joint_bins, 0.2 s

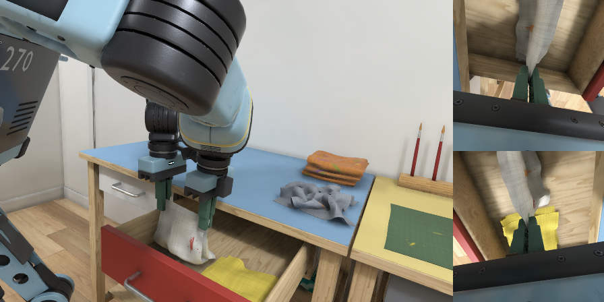R joints 97 23 -105 94 76 -69 -60, 448 -79 768, -4 4 -100, 71 70 0, 4. L joints 102 13 -115 107 68 -65 55, 361 15 768, 3 -4 -100, -72 -70 0, 4. Torso joints 442. Base. Camera 344 -605 1058, 24 94 -23, 97 -23 9

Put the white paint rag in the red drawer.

125 132 126 131 123 131 129 0 123 123 127 125 123 128 132 0 128 128 128 128
